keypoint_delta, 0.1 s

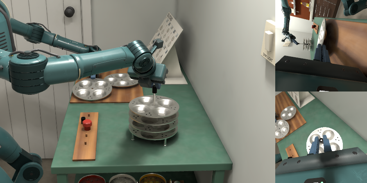R 63 437 1071, 28 70 66, 92 0 -38, 15. L -192 580 1491, 8 26 -96, -1 96 26, 3. Base. Camera 628, 1 40 92, 100 -2 0

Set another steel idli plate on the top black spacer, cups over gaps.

R501502501514500494487500504 L500500500500496499500505501 B500500500
